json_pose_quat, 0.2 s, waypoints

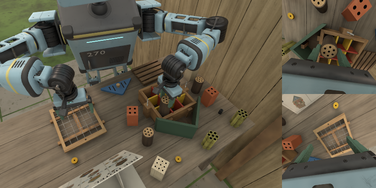R 437 -182 1000, 0 0 -100, 0 -100 0, 110. L 459 212 975, 0 0 -100, -97 -24 0, 53. Base. Camera 916 -66 1651, -60 20 -77, 29 96 2
{"right": {"position": [0.437, -0.182, 1.000], "rotation": [0.000, 1.000, 0.000, -0.001], "gripper": 0.110}, "left": {"position": [0.459, 0.212, 0.975], "rotation": [0.001, -0.787, 0.617, -0.001], "gripper": 0.053}, "base": [0.000, 0.000, 0.000]}

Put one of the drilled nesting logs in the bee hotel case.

{"right": {"position": [0.437, -0.183, 1.000], "rotation": [0.000, 1.000, 0.000, 0.000]}, "left": {"position": [0.459, 0.212, 0.911], "rotation": [-0.001, -0.790, 0.614, -0.004], "gripper": 0.043}}
